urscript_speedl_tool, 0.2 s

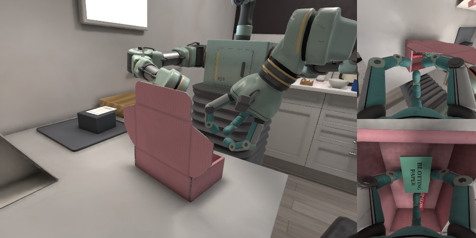R -8 349 587, -1 100 0, 95 1 32, 63, tips 0 -41 143, 35 20 142, -32 19 141. L 101 183 411, -44 86 26, -89 -46 1, 24, tips 0 20 133, 18 -10 133, -17 -10 133. Base. Camera 381, 2 34 94, 100 -5 0

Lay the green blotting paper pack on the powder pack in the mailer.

speedl(in_tool([0.000, 0.000, 0.000, 0.00, 0.00, 0.00]), a=5) # right
rq_move(130) # right
set_thumb([0.000, -0.019, 0.017]) # right
set_index([0.013, 0.004, 0.017]) # right
set_middle([-0.011, 0.008, 0.021]) # right
speedl(in_tool([0.000, 0.000, 0.000, 0.00, 0.00, 0.00]), a=5) # left
rq_move(211) # left
set_thumb([0.000, 0.000, 0.000]) # left
set_index([0.000, 0.000, 0.000]) # left
set_middle([0.000, 0.000, 0.000]) # left
set_base([0.000, 0.000, 0.00])
